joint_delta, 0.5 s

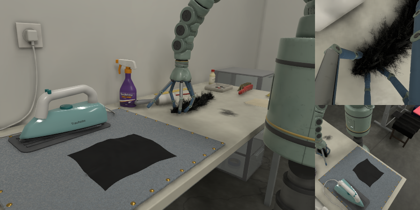R joints -31 24 25 16 -23 13 -167, 525 8 4, 0 0 -100, -97 23 0, 42, tips 0 -27 192, 137 -44 167, 16 22 191, -16 22 191, -138 -45 165. Torso joints 253. Camera -73 854 324, 63 -73 -28, -75 -66 3

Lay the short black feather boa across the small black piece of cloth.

R500500500500500499500481t500512500i503499497m495493500r505493500l499499499
